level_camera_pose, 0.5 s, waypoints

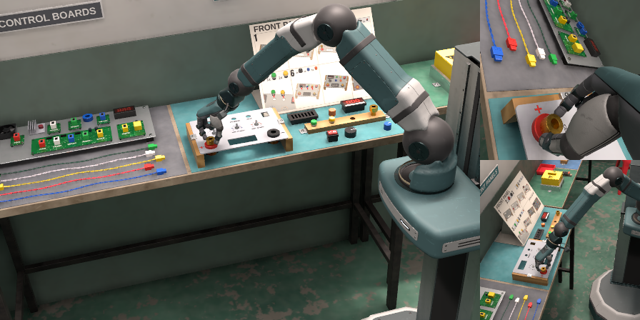R -150 1041 1663, -1 100 -1, -80 0 59, 15, tips 16 28 124, 16 71 125, 6 45 70. Base. Camera 1117, -4 56 83, 100 6 0
R462760666499600499420500559015t500500500i500500500m500500500 B500500500

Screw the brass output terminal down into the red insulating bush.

R462760666499600499420500559000t490515499i512485498m500500499
